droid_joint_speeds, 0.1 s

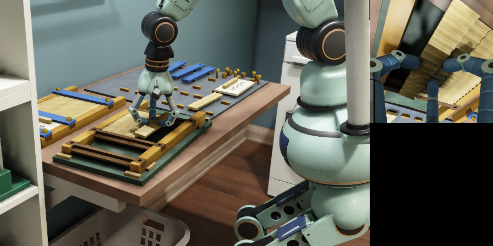R joints -23 21 115 -12 33 50, 390 169 57, 5 -2 -100, 95 -29 5, 37, tips 0 -28 135, 20 15 133, -21 15 133. Torso joints 186. Base. Camera 148 1351 550, 12 -92 -38, -99 -15 4

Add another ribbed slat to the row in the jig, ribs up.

[0.00, 0.00, 0.00, 0.00, 0.00, 0.00, 0.84, 0.000, 0.000, 0.000, 0.000, 0.000, 0.000, 0.000, 0.000, 0.000, 0.000, 0.000, 0.000, 0.00]
